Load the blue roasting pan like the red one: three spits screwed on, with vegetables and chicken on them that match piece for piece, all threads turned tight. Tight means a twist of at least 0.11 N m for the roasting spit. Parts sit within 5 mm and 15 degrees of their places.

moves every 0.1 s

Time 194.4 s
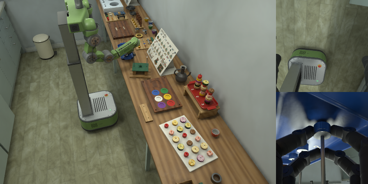C545 R467813699463582543424499435018t518484646i518518646m482506642r482493643e427774633 L342800847500600500593500537126t518574647i518426647m482426647r482574647e361749773

R500501499500539500500t500509496i499484493
R501501499500551500500i499484494
R501500499500556500500
R501500499501557500500i499486495
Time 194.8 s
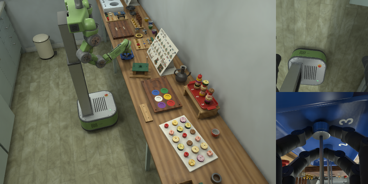C545 R469813700501583556400499503018t518482646i518516645m482506642r482493643e410780622 L341800847500600500593500537126t518574647i518426647m482426647r482574647e361749773

R502500498501557499500i499487495
R502500497500557499500t501511496i499487495
R502500497501557500500i499487495
R501499496501555500500t501512496i498487495
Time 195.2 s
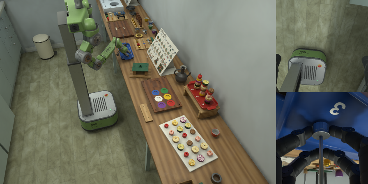C545 R471813699543582537435500576018t518482646i518516645m482506642r482493643e402781614 L341800847500600500593500537126t518574647i518426647m482426647r482574647e361749773

R500499496501555500500i498487495
R500499496500555499500i498486495
R500499497500556499500t500511496i498486495
R499499497500556500500i498485494
